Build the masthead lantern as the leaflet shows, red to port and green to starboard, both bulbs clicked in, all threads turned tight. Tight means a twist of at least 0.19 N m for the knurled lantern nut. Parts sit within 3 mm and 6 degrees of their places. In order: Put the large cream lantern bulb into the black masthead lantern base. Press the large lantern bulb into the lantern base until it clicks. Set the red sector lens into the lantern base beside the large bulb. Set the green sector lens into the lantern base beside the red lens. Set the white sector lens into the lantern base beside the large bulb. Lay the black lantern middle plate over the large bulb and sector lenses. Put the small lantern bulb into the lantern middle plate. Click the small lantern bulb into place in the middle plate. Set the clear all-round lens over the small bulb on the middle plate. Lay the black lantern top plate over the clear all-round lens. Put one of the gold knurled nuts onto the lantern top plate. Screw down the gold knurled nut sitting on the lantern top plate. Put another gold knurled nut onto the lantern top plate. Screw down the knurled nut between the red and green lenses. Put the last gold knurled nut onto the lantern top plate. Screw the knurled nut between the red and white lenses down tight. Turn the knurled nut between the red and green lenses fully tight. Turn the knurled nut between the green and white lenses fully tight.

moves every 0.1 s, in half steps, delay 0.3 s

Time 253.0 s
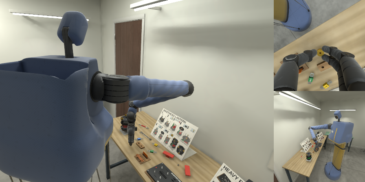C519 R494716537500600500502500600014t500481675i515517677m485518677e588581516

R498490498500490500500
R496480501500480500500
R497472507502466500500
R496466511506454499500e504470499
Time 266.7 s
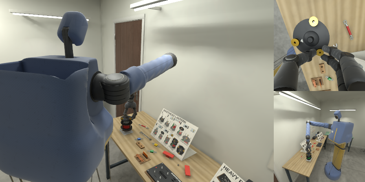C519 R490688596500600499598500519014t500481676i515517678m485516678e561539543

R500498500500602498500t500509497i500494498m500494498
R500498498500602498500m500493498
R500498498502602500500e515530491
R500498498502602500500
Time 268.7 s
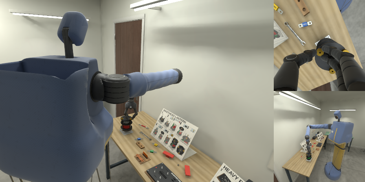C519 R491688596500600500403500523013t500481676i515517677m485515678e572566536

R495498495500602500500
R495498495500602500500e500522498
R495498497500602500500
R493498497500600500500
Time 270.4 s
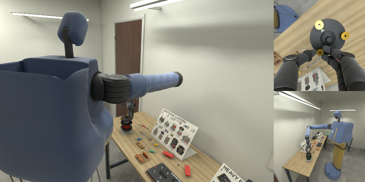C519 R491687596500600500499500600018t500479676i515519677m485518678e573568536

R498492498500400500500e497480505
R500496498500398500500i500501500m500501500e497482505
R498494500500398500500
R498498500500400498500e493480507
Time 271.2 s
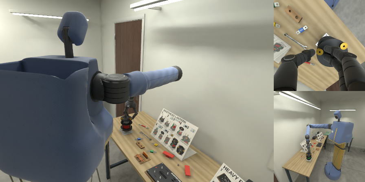C519 R491686596500600500401501516026t500475677i515523678m485524678e571559538

R498498498500404500500
R496498499500408500500
R496496499500408500500
R496496499500402500500
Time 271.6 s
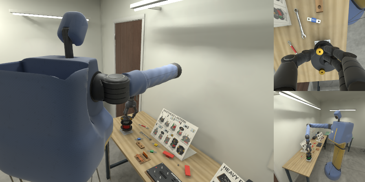C519 R491686596500600500415500447026t500475677i515523678m485524678e570554539

R496498499500400500500
R496498499500398498500
R498496498500400498500e487474508
R496496499500398500500
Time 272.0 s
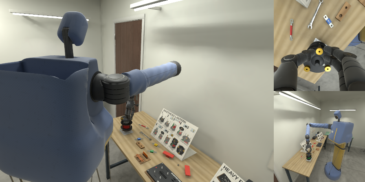C519 R491686596500600499469499405026t500475677i515523678m485524678e568550540

R495496497500398500500e489472506
R495498497500398500500
R498496498500400500500e487474506
R498498498500400500500
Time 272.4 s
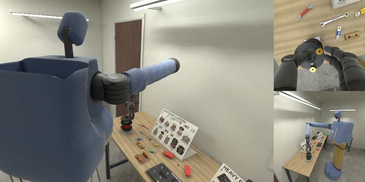C519 R490686596500600499540499408026t500475677i515523678m485524678e565544541

R498500498500398500500e485472507
R495504497500398500500t500502500i500499500m500498500
R497504496500398500500t500505500i500496500m500495500
R497506496500400500500m500495500e479476510
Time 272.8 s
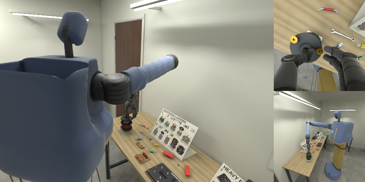C519 R490686596500600500591500458026t500475677i515523678m485524678e562538543

R497504496500414500500t500505500i500496500m500495500
R498502498500450500500t500500499i500496500m500495500e496502503
R500502498t500499500i500496501m500495500
R500500498t500501500i500501500m500499500e508520499
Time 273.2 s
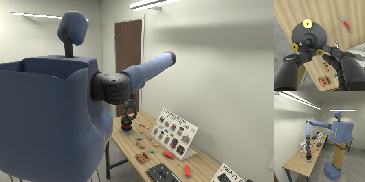C519 R490688596500600500597500526017t500480677i515520678m485519678e557532545

R497500496500516500500t500506499i500500499m500499499e515530495
R498500498500550500500t500510497i500497498m500497498
R498498500500580500500t500511496i500493498m500494498
R498496500500594500500m500494498
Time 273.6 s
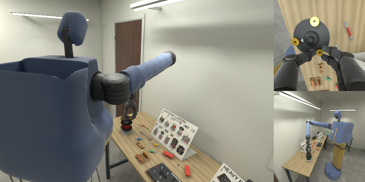C519 R490688596500600499595500530016t500479677i515519678m485517678e559535544

R498498500500600498500t500510496m500494498
R500498500500602498500
R500496500502602500500
R500496498502602500500e515532491
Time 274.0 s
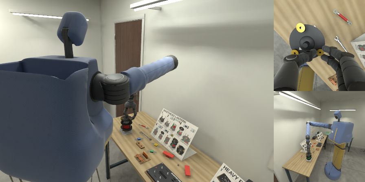C519 R490688596500600499595500469013t500481676i515517678m485515678e563543543

R500496498500602500500
R500498498500602500500
R500498498500602500500e509534494
R501496496500602498500
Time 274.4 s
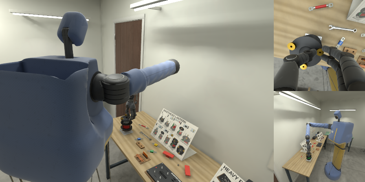C519 R490688596500600500550500413013t500481676i515517678m485515678e567549541

R501498496500602498500
R501498496500598500500e505516495
R499496496500592500500e504506497
R499496494500592500500
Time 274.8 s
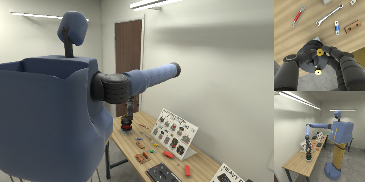C519 R490688597500600499479499402013t500480676i515517678m485515677e569556539

R499498494500598500500
R499498494500602500500
R499496494500600500500e506520497
R497496494500602498500
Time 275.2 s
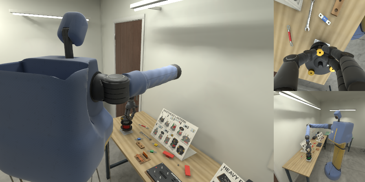C519 R491688597500600500422500437013t500481676i515517678m485515678e570559538

R497496494500602498500
R497498494500602500500e507530493
R495496495500602500500
R495498495500602500500e503526495
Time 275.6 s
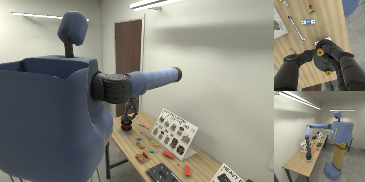C519 R491688596500600499400501505013t500481676i515517678m485516678e571563537

R495498495500602500500
R493496497500600500500e503522495
R493496497500602500500
R493496497500602500500
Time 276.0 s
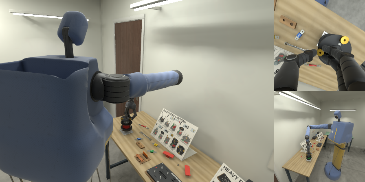C519 R491688596500600499429500570013t500482676i515517678m485516678e573568535

R496498499500602500500e501524496
R496496499500594500500
R496496499500560498500
R496496499500524498500
